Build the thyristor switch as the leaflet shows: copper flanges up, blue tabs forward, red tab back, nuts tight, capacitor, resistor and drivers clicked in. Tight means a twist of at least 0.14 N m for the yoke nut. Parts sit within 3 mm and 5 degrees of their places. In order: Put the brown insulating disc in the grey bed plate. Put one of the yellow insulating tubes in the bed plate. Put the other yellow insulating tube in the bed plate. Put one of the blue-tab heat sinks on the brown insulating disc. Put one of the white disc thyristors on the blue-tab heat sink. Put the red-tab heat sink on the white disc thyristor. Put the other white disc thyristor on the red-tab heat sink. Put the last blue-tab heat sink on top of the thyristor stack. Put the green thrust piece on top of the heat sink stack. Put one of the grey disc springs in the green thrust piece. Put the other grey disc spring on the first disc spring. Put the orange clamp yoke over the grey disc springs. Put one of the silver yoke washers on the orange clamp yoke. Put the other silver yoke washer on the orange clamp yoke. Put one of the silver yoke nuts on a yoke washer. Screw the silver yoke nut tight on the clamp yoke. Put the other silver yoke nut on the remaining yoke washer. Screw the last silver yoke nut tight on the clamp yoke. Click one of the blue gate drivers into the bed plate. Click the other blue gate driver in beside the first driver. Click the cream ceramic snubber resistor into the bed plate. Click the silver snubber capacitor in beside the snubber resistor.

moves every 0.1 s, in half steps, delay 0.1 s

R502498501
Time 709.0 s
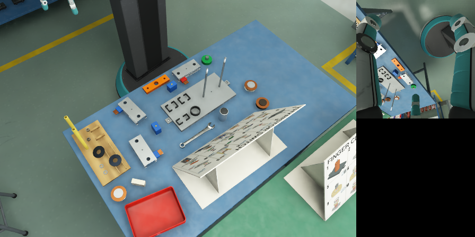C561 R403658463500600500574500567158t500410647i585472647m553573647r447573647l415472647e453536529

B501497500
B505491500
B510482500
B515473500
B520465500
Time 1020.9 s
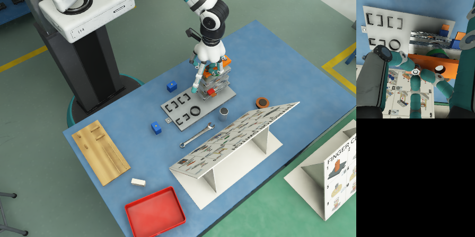C561 R525707420500600500600500503016t500484632i610464632m510513633r490513633l387463629e447592460

R497498500500402500500
R497498500500404500500
R497498500500404500500i504499496
R497498500500402500500
R497498500500402500500
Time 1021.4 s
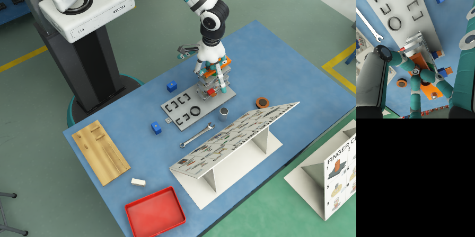C561 R525707420500600500565500576016t500484632i610464632m510513633r490513633l387463629e447592460

R497498500500404500500
R497498500498404499500
R497498500498404499500
R497496500500404500500
R497498500500402500500
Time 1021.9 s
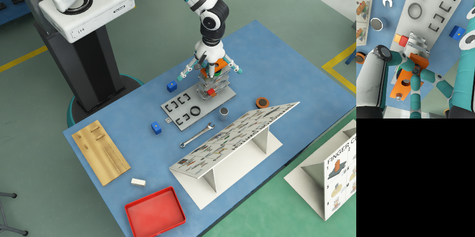C561 R525707420500600500468500595016t500484632i610464632m510513633r490513633l387463629e447592460

R496498499500410500500t500501500i503499498m498499500r501499500
R496498499500444500500t500505500m497496500r503496500
Rm497496500
Rt500505501m497496500r503496500
Rt500501500m499499499r501499500
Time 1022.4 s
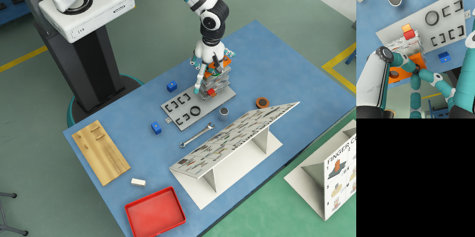C561 R525707419500600500425500566010t500487633i612463629m508511634r492511633l387463629e447592460

Rt500502498i498501502m498498497r501498498l502501501
R497500500500508500500i496502504l503501503
R497500500501544498500i495502504l504501503
R497498500501582498500i495502505l506502505
R497498500500600500500i495502504m499498499r501499499l505502504
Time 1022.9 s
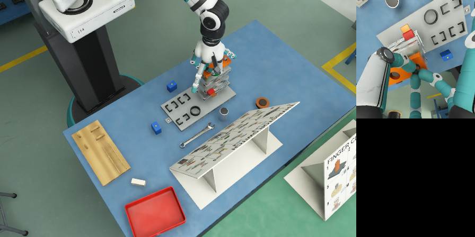C561 R525707419500600500442500581010t500487633i608465633m508511633r492510633l391464632e447592460

R497498500500602500500i495501504l505502504
R497498500500604500500i498500502l504501503
R497498500500604500500i498500502
R497498500500602500500
R497498500500602500500i501500499
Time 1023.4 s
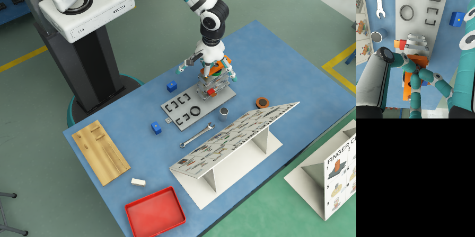C561 R525707419500600500536500593010t500487633i605466636m508510633r493510633l397466637e447592460

R497498500500604500500
R497498500501604498500
R497500500501602498500
R497500500500602500500
R497498500500604500500
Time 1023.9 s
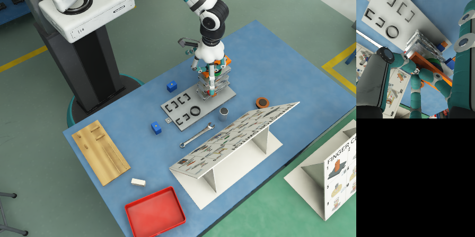C561 R525707419500600500598500522010t500487632i602467638m508510633r493511633l397466637e447592460

R497498500500604500500
R497500500500604500500
R497500500500602500500
R497498500501602498500
R497500500501604498500
